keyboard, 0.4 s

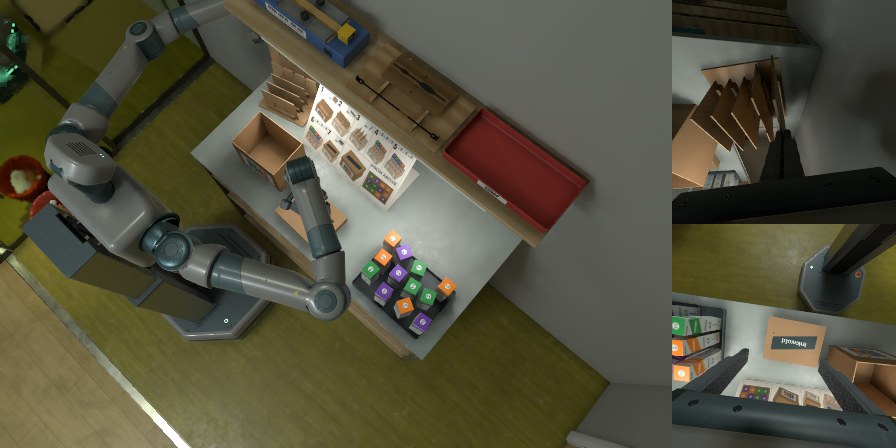R -155 1465 495, 0 100 0, -74 0 67, 128. L -246 1556 1096, 54 79 -30, 49 0 87, 2. Base. Camera 1723, -5 96 28, 100 5 0

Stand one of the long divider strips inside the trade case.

R> a1 w1 L> a80 f3 w54 x2
